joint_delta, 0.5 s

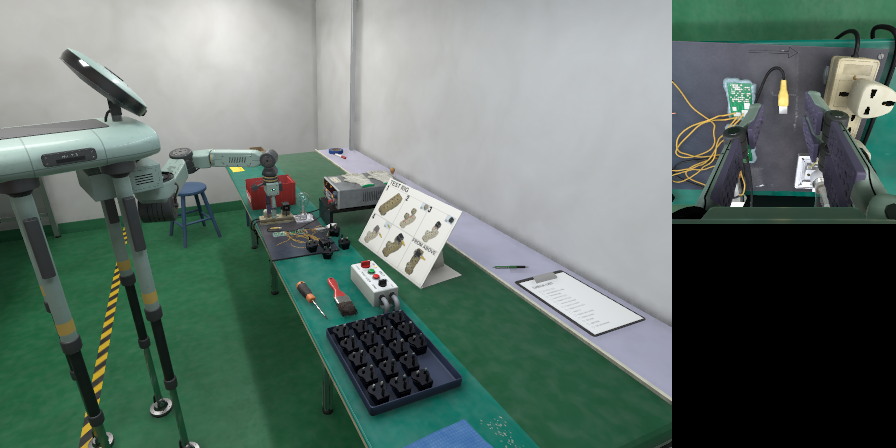R joints -59 100 87 104 80 90 156, 719 54 85, 1 0 -100, 36 93 1, 40. Torso joints 600. Base. Camera -178 -1385 781, 60 68 -41, 75 -66 0

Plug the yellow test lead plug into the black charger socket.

R500487514502512490510500 B500500500
